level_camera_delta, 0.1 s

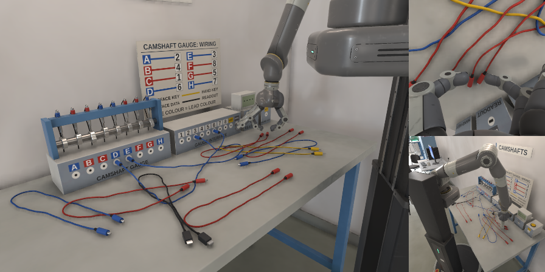R 251 365 1110, -7 100 1, -100 -7 4, 28, tips 0 -27 158, 30 125 157, 0 24 160, -30 120 161. Base. Camera 1255, -1 33 95, 100 4 0

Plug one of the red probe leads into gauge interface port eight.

R515470483500512499501t500500500i500500500m500500500r500505496 B500500500
